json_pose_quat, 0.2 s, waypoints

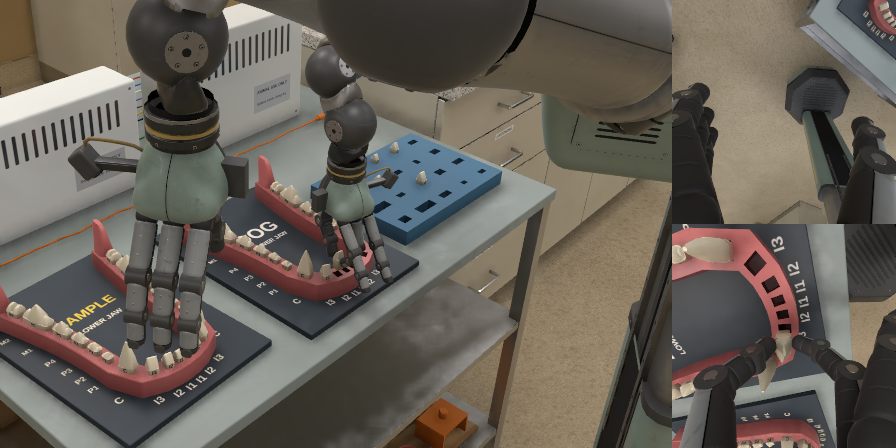R 368 -220 85, 2 -3 -100, -74 67 -4, 14, tips 0 -16 145, 23 93 137, 0 15 147, -23 95 136. L 425 318 402, 0 0 -100, 0 -100 0, 126, tips 0 76 145, 23 -74 147, 0 -74 147, -23 -74 147. Base. Camera 203 929 882, 13 -83 -54, -98 -18 5
{"right": {"position": [0.368, -0.220, 0.085], "rotation": [0.004, -0.404, 0.915, -0.018], "gripper": 0.014, "thumb": [0.000, -0.016, 0.145], "index": [0.023, 0.093, 0.137], "middle": [0.000, 0.015, 0.147], "ring": [-0.023, 0.095, 0.136]}, "left": {"position": [0.425, 0.318, 0.402], "rotation": [0.000, 1.000, 0.000, -0.001], "gripper": 0.126, "thumb": [0.000, 0.076, 0.145], "index": [0.023, -0.074, 0.147], "middle": [0.000, -0.074, 0.147], "ring": [-0.023, -0.074, 0.147]}, "base": [0.000, 0.000, 0.000]}

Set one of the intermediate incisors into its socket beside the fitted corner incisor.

{"right": {"position": [0.369, -0.221, 0.080], "rotation": [-0.003, -0.398, 0.917, -0.001], "gripper": 0.000, "thumb": [0.000, -0.014, 0.144], "index": [0.023, 0.098, 0.133], "middle": [0.000, 0.011, 0.145], "ring": [-0.023, 0.095, 0.135]}}
